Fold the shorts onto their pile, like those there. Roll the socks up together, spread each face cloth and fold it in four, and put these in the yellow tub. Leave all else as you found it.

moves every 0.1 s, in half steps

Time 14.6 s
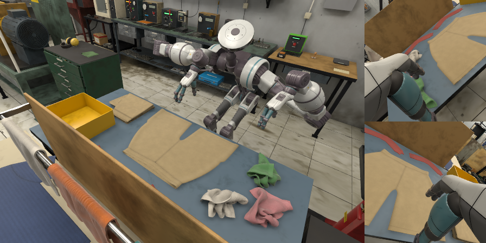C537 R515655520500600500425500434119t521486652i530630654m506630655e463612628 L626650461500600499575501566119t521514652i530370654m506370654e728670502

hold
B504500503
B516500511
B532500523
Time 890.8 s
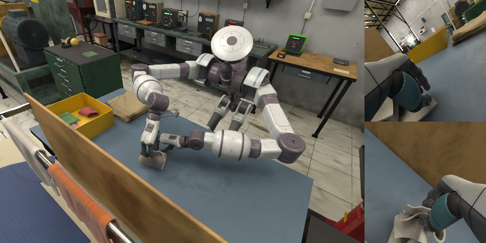C537 R472674413500600500463500407003t522546653i530570655m506569654e437630544 L478697442457590509588544482010t521456652i530425655m506425655e636657413

R494502486 Lt500504501
R491502480 Lt500505502
R488502475 Lt500506502
R488504475 Lt500507502
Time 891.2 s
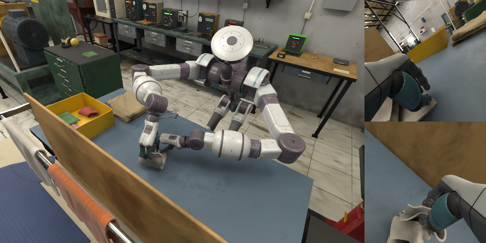C537 R471675409500600501463501407003t522546653i530570655m506569654e438630542 L478697442457590509588544482010t521455653i530425655m506425655e636657413

R487504473
R487504473e510494482 Lt500508502
R488504475 Lt500509502
R488504477
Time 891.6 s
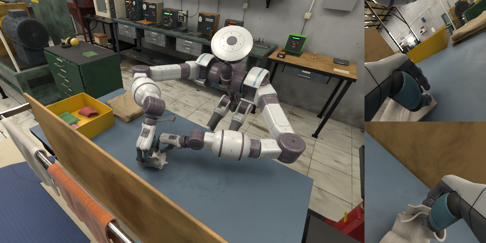C537 R469675404500600501463501407003t522546653i530570655m506569654e440630538 L478697442457590509588544482010t521456653i530425655m506425655e636657413

R491504480 Lt500510502
R490504482
R493504482 Lt500511502
R490504482
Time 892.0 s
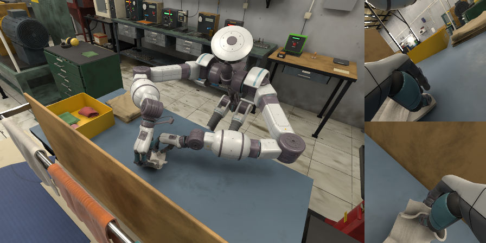C537 R467676401500600501463501407003t522546653i530570655m506569654e441630536 L478697442457590509588544482011t521457653i530425655m506425655e636657413

R491502483
R493502487 Lt501511502
R496502490 L501510499t501512502
R497502492
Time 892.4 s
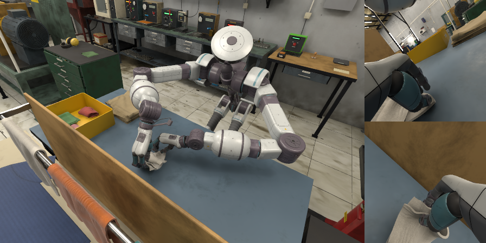C537 R466676398500600501463501407003t522546653i530570655m506569654e442631534 L478697442457590509588544482012t521457653i530425655m506425655e636657413

hold
Lt500512502
hold
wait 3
Rt499505499i499496499 L504506499
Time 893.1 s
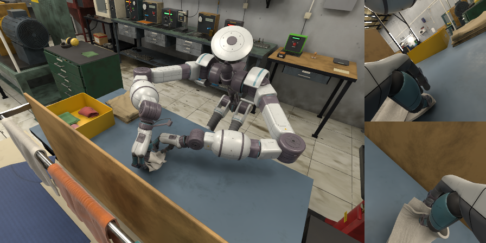C537 R465676397500600500463500407003t522546653i530570655m506569654e442631533 L478697442457590509588544482013t522459653i530425655m506425655e636657413

Rt500514495i499490496m500495498 L506502500
R500498500t502523491i499484493m500492496 L510494499
R500494503t503528489i499481492m501491496 L514486497500500497500
R501488504 L520480491t500506501e517478497
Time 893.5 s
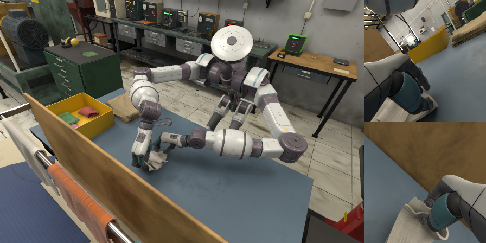C537 R465676398500600500463500407000t522548653i529569654m506568654e442631533 L480695441458590509588543482022t521468655i530425655m506425655e637656413

R504484507 L523476488500500497500t500501500
R504482510 L527478484499500496500t500494499
R504480510t503527489i500480492 L530478481499500496500t500491499
R504474516m500491496e496480510 L534480474500500494500t500492499
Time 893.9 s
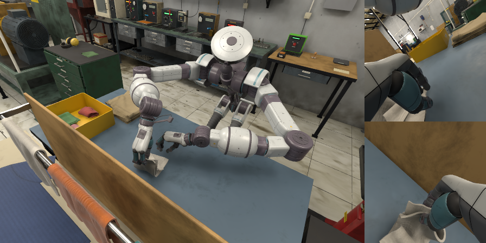C537 R466672399500600500463500407000t522548653i529570655m506568654e442629535 L486690438460591508589541482016t521462654i530425655m506425655e642652412

R509468523 L541482467500500494500
R512458531 L549484459499500493500
R516456538 L555486456499500493500
R517450542 L558486450500500492500e547484507
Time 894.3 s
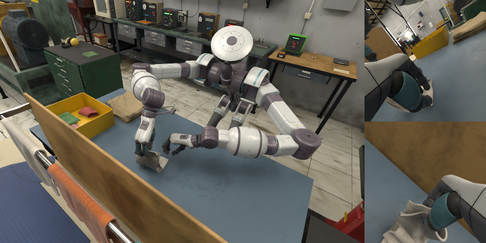C537 R469664406500600500463500407000t522548653i529569655m506568654e440625539 L496687430464593507591537482014t522459654i530425655m506425655e650649413

R517450545 L558488450500500492500e544484507
R519450547 L553488451499500490500e538486507
R517454545 L546488456497500492500t500501500i500499500m500499500e533492507
R517456542 L538488459499500493500e523490505
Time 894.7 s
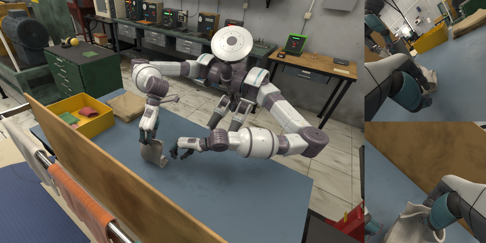C537 R472654415499600500463499407000t522548653i529569655m506568654e437621545 L506685420469595506593532481014t522460653i530425655m506425655e659647415

R517460542 L531492463500502494500e518492504
R516462541 L528492463500500494500t500501500i500499500m500499500
R517462542e495476523 L525494463499500493500m500499500
R520464542e493474524 L521494464499500493500t500501500i500498500m500498500
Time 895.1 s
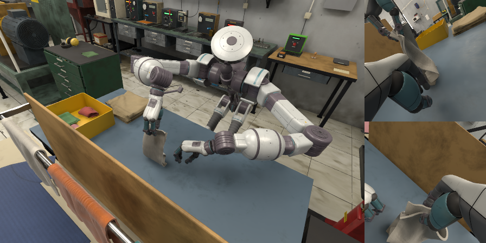C537 R476646423500600500463500407000t522548653i529569655m506568654e436617550 L512683413473596506594528481017t521461654i530424655m506424655e662645416

R519466544 L517494466i500499500m500499500
R516470538 L511496469499500496500t500501500i500499500m500499500
R513474532 L508498474499500496500m500499500
R510482524 L505498480
